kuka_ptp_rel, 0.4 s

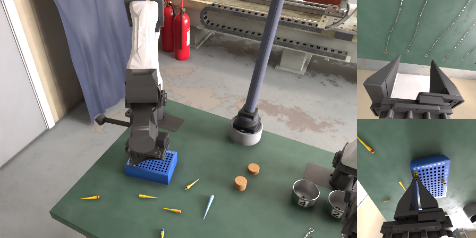R joints 29 -1 119 62 89 -74, 297 -217 60, 0 1 -100, -98 -21 0, 6. L joints 1 26 73 82 91 -1, 398 296 120, -2 2 -100, 4 100 2, 75. Camera 767 165 730, -67 -35 -66, -46 89 0

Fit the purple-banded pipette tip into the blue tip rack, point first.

R: PTP_REL {A1 0.00, A2 0.34, A3 0.55, A4 -0.88, A5 0.02, A6 0.00}
R: GRIP(21.0)
